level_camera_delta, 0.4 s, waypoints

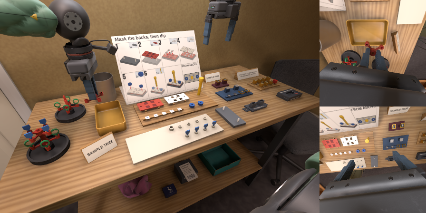R 228 124 624, 0 100 0, 88 0 48, 110. L -217 247 413, 1 100 0, 15 0 -99, 18. Camera 390, 0 58 81, 100 0 0

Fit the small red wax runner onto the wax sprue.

R500500500500500500500 L369506562500518501482
